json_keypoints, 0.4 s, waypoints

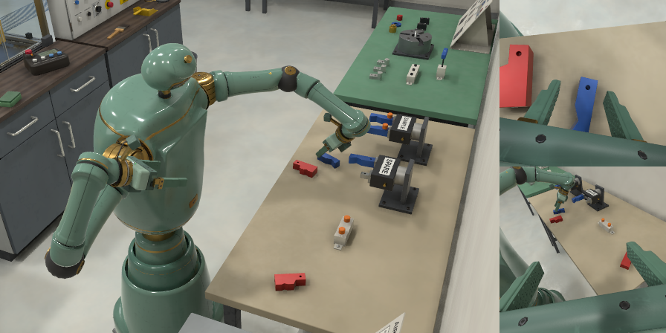R 283 -330 395, 45 78 -43, 89 -45 10, 110. L 484 420 52, -55 23 -80, 39 92 0, 58. Base. Camera 938 -1336 1240, -32 75 -57, 92 39 -1
{"right": {"points": [229.2, -423.6, 446.8, 225.7, -300.1, 388.8, 340.8, -359.2, 401.9]}, "left": {"points": [550.6, 392.0, 148.5, 499.3, 455.5, 52.3, 469.1, 383.6, 52.6]}, "base": [0.0, 0.0, 0.000]}

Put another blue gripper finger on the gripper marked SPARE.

{"right": {"points": [229.3, -423.9, 446.7, 225.9, -300.4, 388.7, 340.9, -359.4, 401.9]}, "left": {"points": [548.7, 395.5, 134.0, 498.2, 459.4, 37.7, 467.2, 388.0, 37.9]}, "base": [0.1, 0.0, 0.000]}
